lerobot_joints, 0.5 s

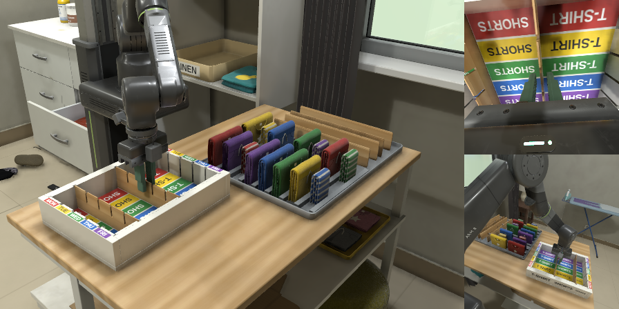R joints 31 58 72 0 50 -34, 526 -355 64, 0 0 -100, -6 100 0, 18. Torso joints 471. Base. Camera 1324 -944 638, -59 66 -45, 74 67 1
{"j1.pos": 30.8, "j2.pos": 58.1, "j3.pos": 72.4, "j4.pos": -0.2, "j5.pos": 49.5, "j6.pos": -34.1, "grip.pos": 16, "t1.pos": 470.6, "forward.pos": 0.0, "left.pos": 0.0, "turn_left.pos": 0.0}

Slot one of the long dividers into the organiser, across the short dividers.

{"j1.pos": 25.4, "j2.pos": 49.2, "j3.pos": 77.5, "j4.pos": -0.2, "j5.pos": 53.3, "j6.pos": -28.2, "grip.pos": 16, "t1.pos": 470.6, "forward.pos": 0.0, "left.pos": -0.1, "turn_left.pos": 0.0}
